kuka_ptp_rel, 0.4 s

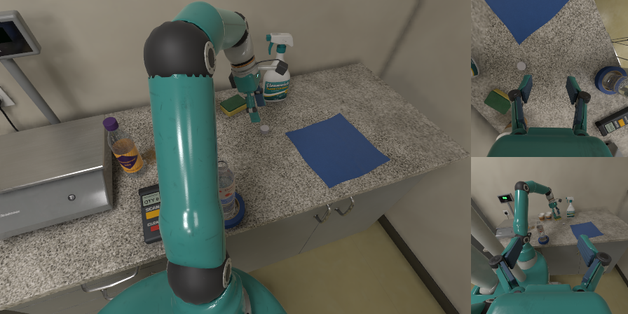R joints 9 -9 111 61 95 82, 311 -111 456, -6 99 -12, 99 4 -12, 96. L joints 59 11 86 9 69 82, 321 574 182, 27 -19 -95, -56 -83 1, 62. Torso joints 588. Camera 84 72 659, 20 59 -78, 95 -32 0

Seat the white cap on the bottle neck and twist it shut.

L: PTP_REL {A1 -5.77, A2 14.97, A3 -12.50, A4 -14.70, A5 -2.90, A6 10.15}
